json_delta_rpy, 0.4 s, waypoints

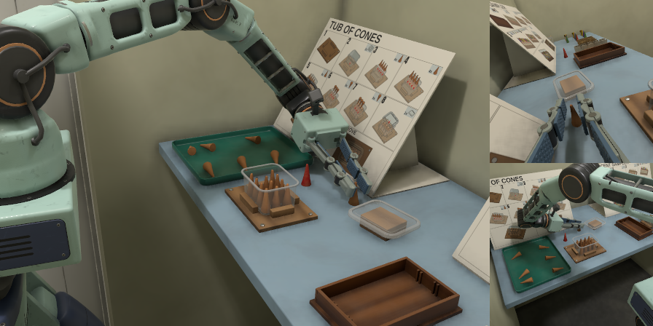R 583 79 42, 6 -93 -35, -100 -7 1, 22. Camera 128 -667 476, 28 86 -42, 95 -31 0

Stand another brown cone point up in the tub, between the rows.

{"arm": {"position": {"x": -0.2, "y": 0.3, "z": 7.7}, "rotation": {"roll": 23.0, "pitch": 1.3, "yaw": -0.1}}}
